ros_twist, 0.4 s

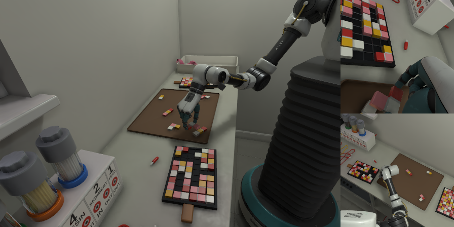R 561 -305 63, 1 2 -100, 99 16 1, 27, tips 15 18 124, 15 74 125, 6 45 62, -10 43 56, -22 41 51. Base. Camera 975 179 526, -46 -71 -53, -81 58 -7

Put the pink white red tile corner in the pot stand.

twist: {linear: {x: 0.092, y: 0.113, z: -0.020}, angular: {x: 0.00, y: -0.01, z: 0.72}}
gripper: {position: 0.012}
thumb: {thumb_x: 0.000, thumb_y: 0.000, thumb_z: 0.000}
index: {index_x: 0.000, index_y: 0.000, index_z: 0.000}
middle: {middle_x: 0.000, middle_y: 0.000, middle_z: 0.000}
ring: {ring_x: 0.000, ring_y: 0.000, ring_z: 0.000}
little: {little_x: 0.000, little_y: 0.000, little_z: 0.000}
cmd_vel: {linear: {x: 0.000, y: 0.000}, angular: {z: 0.000}}
